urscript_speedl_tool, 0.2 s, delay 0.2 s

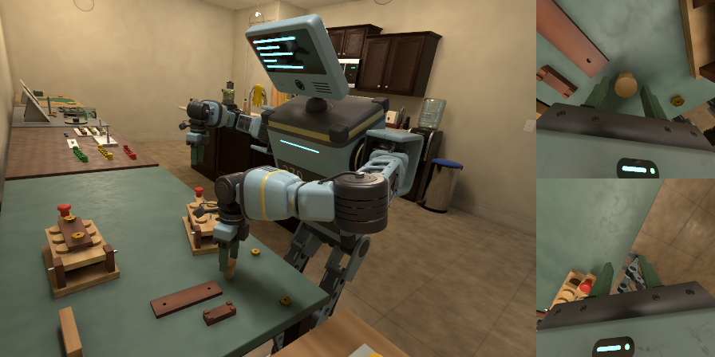R -267 340 1185, 0 100 0, 25 0 97, 45. L -60 459 664, 0 100 0, 30 0 95, 55. Base. Camera 512, 3 31 95, 100 -10 0

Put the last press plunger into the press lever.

speedl(in_tool([0.000, 0.000, 0.000, 0.00, 0.00, 0.00]), a=5) # right
rq_move(150) # right
speedl(in_tool([0.001, -0.001, 0.002, 0.00, 0.00, 0.00]), a=5) # left
rq_move(255) # left
set_base([0.000, 0.000, 0.00])
